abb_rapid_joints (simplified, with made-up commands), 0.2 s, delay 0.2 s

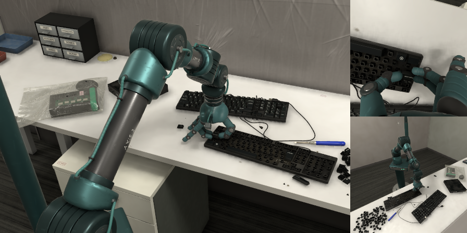R joints -38 50 86 0 44 -106, 533 399 20, 0 0 -100, -81 59 0, 21, tips 0 -23 129, 35 97 134, 12 15 130, -12 18 131, -35 94 136. Camera 41 -646 942, 26 77 -58, 93 -37 -8
MoveAbsJ [-37.9,50.0,86.2,0.1,43.9,-106.0], v10, fine, tool0;
g_MoveTo 20.7;
Set_thumb [0.0,-22.8,129.0];
Set_index [34.5,97.3,133.9];
Set_middle [11.5,14.5,129.8];
Set_ring [-11.5,17.5,131.3];
Set_little [-34.5,94.5,136.0];

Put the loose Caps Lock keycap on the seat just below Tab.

MoveAbsJ [-37.9,50.0,86.2,0.1,43.8,-106.0], v10, fine, tool0;
g_MoveTo 19.6;
Set_index [34.5,98.3,133.9];
Set_middle [11.5,14.7,129.8];
Set_little [-34.5,95.1,135.9];
